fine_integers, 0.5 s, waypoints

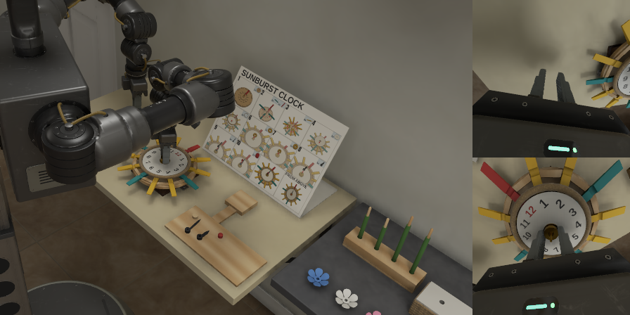R 401 83 70, 0 0 -100, -21 -98 0, 26. L 392 321 98, 0 0 -100, -11 -99 0, 22. Base. Camera -76 -1122 1138, 40 66 -63, 89 -44 10
40052,8268,7038,-31197,3329,15,2626,39155,32066,9769,31360,-1726,-52,2241,0,0,0

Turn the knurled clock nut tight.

39936,8308,7002,-23590,20698,-11,1727,39142,32081,9772,31342,-1734,-64,2241,1,2,2
